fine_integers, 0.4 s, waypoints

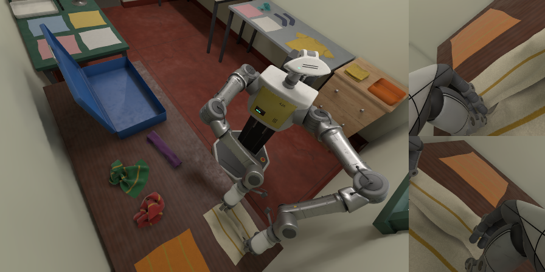R 673 132 835, -2 0 -100, 98 -19 -2, 24, tips 16 33 133, 25 73 135, 7 73 135, -11 44 70. L 742 308 806, 1 0 -100, -96 27 -1, 0, tips 18 -45 133, 25 -58 135, 7 -58 134, -11 -45 65. Base. Camera 987 60 1776, -49 -24 -84, -62 77 14
67297,13170,83492,-24133,-19870,198,2402,1576,3292,13300,2541,7285,13492,695,7344,13476,-1069,4351,6998,74202,30779,80615,-18962,24931,-91,0,1778,-4530,13301,2543,-5809,13483,664,-5823,13400,-1057,-4490,6457,0,0,0

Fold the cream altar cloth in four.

66890,13354,83692,-23864,-20141,286,3102,1476,2692,13400,2541,7485,13492,695,7444,13476,-1069,4350,7098,74202,30779,80615,-18996,24905,-117,1324,1578,-3630,13501,2565,-6600,13563,668,-6584,13552,-1057,-4389,7157,-15,69,7
